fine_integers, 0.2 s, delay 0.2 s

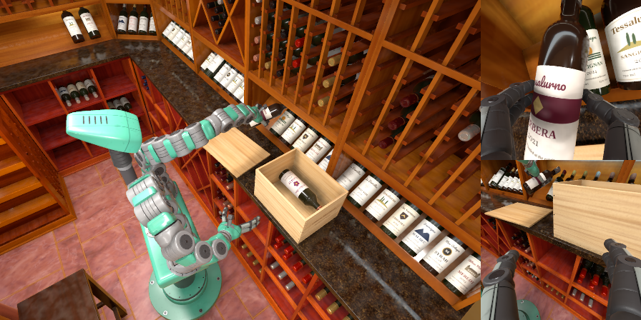R 317 -287 1168, 74 57 -35, 63 -77 9, 126, tips 0 -75 146, 12 74 147, -12 74 147. L 708 211 1206, 73 37 -58, 9 -88 -46, 66, tips 0 38 145, 12 -44 146, -12 -47 146. Camera 35 -849 2206, 30 60 -74, 90 -44 0
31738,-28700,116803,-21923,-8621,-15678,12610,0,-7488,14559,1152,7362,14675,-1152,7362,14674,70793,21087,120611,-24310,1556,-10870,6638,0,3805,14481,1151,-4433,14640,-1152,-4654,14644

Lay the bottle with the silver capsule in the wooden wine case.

31715,-28712,116807,-21925,-8616,-15690,12610,0,-7487,14560,1152,7360,14675,-1151,7360,14675,66646,11987,124198,-24422,4954,-10428,5194,0,117,13200,1151,-1480,14115,-1151,-1654,14144
